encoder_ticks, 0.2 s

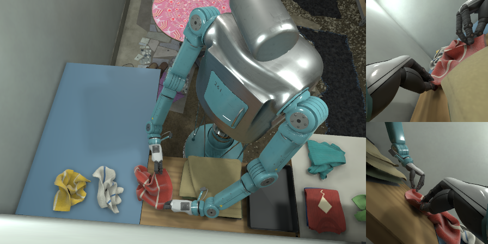R joints 25 6 -43 32 -29 45 38, 457 -9 35, 37 58 -72, 39 61 69, 0, tips 15 39 125, 21 51 126, 3 46 125. L joints 22 13 -27 40 -36 32 48, 525 147 34, 48 -36 -80, -64 48 -60, 0, tips 15 -37 125, 23 -51 126, 7 -48 125. Torso joints 438. Base. Camera 532 244 1213, -26 -31 -92, -79 62 2
2335,2115,1562,2416,1720,2560,2486,0,15,39,125,21,51,126,3,46,125,2303,2198,1738,2501,1633,2416,2597,0,15,-37,125,23,-51,126,7,-48,125,438,0,0,2048

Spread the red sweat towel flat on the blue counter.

2282,2192,1538,2625,1708,2428,2559,0,19,72,109,18,28,115,5,37,119,2264,2247,1693,2651,1619,2309,2679,0,19,-70,110,18,-28,114,5,-38,119,438,0,0,2048
